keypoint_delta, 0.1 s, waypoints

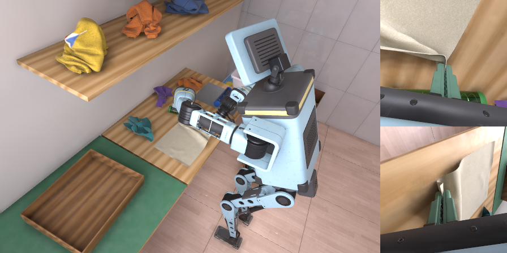R 231 1111 1109, -49 74 -46, -39 -66 -65, 2. L 50 1111 1205, -5 100 3, -93 -6 37, 2. Base. Camera 1149, 7 69 72, 99 -10 0

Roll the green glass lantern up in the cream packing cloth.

R510511511498495497501501503 L506510513504500499496499502 B499500500
